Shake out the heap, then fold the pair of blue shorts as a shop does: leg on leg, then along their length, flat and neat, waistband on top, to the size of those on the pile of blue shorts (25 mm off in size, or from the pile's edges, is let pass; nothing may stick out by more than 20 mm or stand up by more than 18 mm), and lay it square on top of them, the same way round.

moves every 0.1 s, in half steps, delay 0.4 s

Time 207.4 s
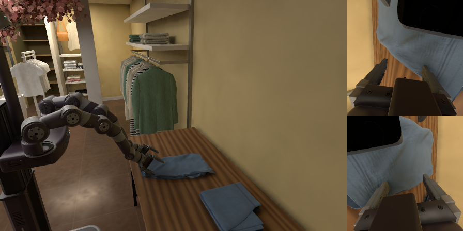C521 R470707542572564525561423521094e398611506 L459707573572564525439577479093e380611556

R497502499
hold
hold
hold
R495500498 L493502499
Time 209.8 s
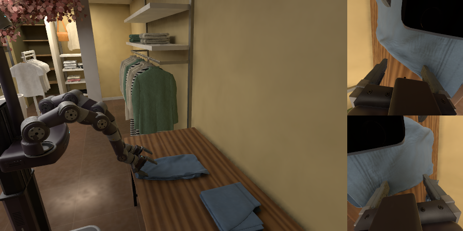C521 R458708538573564525560423521093e395607507 L447707569573564525439577479094e379606553

R468502490 L468502490
R478502491 L478502493
hold
L495500498
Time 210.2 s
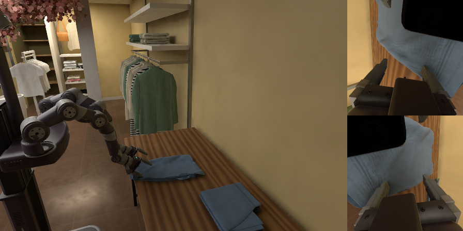C521 R449708535573564525560423521093e393604508 L439707566572564525439577479093e378604551

hold
hold
hold
R495492498 L496492500
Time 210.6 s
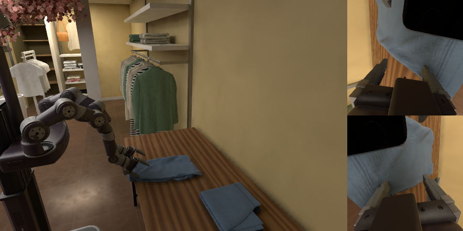C521 R446708534573564525560423521093e392604508 L436707565572564525439577479093e377603550

R495480498 L495482498
R495470498 L495474498
R495466498 L495472498
R484456495 L485470497
R472448490 L472470494
R460450485 L457474491
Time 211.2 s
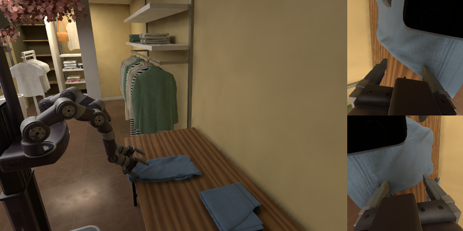C521 R446706534572564525561423521094e391602508 L435705565572564525439576479094e377601550

R451460480 L447480489
R442478476 L438490489
R439492473 L435498491
R442502476501500502500 L437502492
